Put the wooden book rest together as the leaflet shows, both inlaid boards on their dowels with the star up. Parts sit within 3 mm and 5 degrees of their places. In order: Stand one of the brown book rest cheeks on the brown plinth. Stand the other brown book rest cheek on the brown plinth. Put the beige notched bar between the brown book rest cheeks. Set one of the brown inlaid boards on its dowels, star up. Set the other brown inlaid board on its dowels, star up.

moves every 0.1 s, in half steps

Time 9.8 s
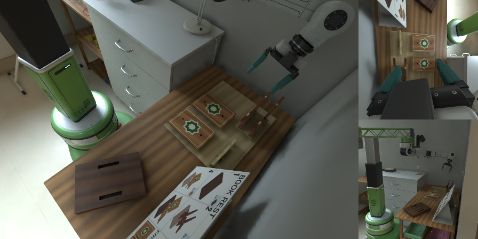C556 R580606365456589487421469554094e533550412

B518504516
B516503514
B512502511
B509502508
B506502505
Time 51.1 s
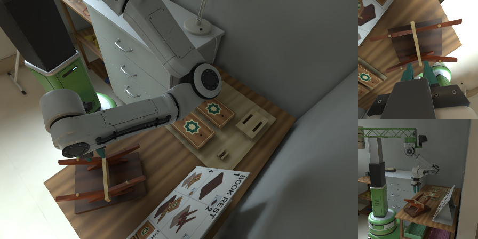C556 R447640306500600499404500472030e522590341

hold
hold
hold
B499498502
B497492506
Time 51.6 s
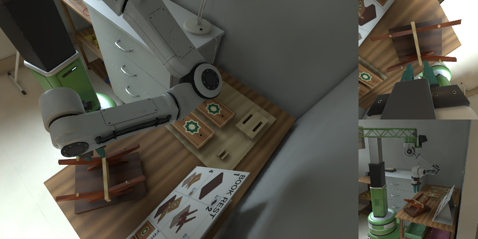C556 R447639306500600499404500472030e522590341

R497498501 B493484512
B490476519
B487469524
B485464527
B483460530
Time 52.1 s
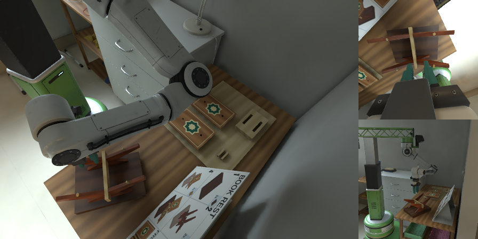C556 R443639300501600499407500464030e515590341

B482459532
B483459532
B484460530
B485464527
R500500500 B487470523
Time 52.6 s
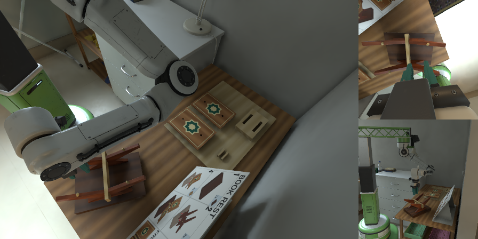C556 R439639292501600499412500453030e506590341

B490478517
B494486511
B497494506
B494500506
B485505514
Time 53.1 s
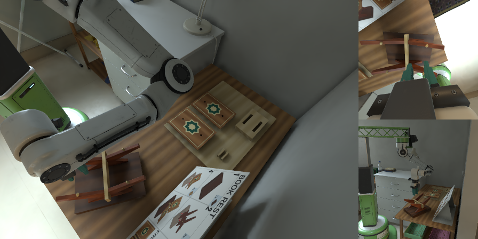C556 R438640293501600500414500450030e502590343

B475509524
B466512534
B458515543
B451517549
B445518555
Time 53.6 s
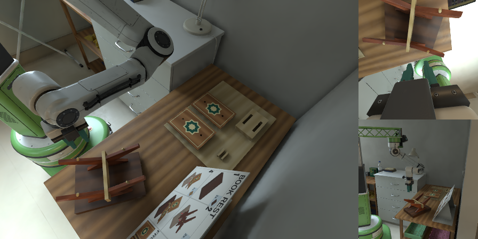C556 R431639321501600500423500436030e488590377

B441518559
B439519560
B440519561
B442519559
B445518554
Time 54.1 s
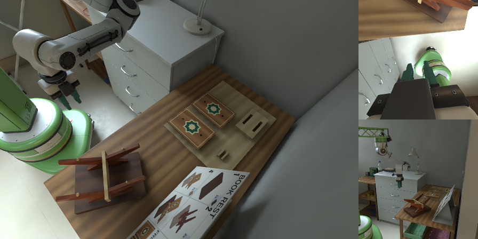C556 R413639357501600500439500420030e456590425

B451516548
B459513541
B468511533
B478508523
B488504512
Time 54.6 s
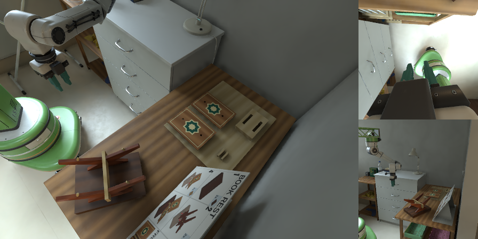C556 R400639376501600500450500413030e431590451

hold
hold
hold
hold
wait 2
R500502500
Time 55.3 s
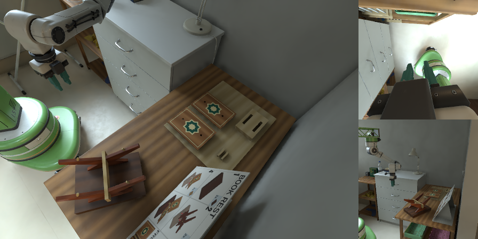C556 R400639376501600500450500413030e430590452

R500512500e500512500
R500524500e500526500
R500536500e500538500
R500546500e498544500
R500554500e497546503
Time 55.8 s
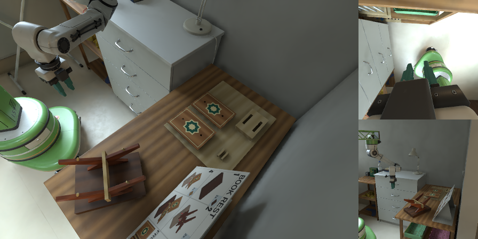C556 R400649376501600500450500413030e430597452

R500548500e498544500
R500540500e500542500
R500538500e500542500
R500540500e500540500
R498542500e500540500
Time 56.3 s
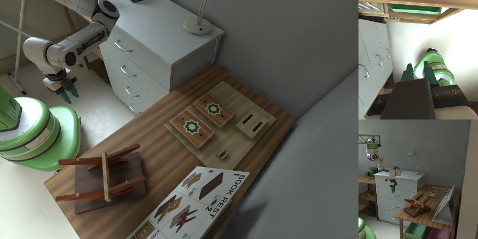C556 R400661376501600500450500413030e429609453

R500540500e500540500
R500538500e500540500
R500538500e500540500
R500538500e502540500
R500540500e502542500
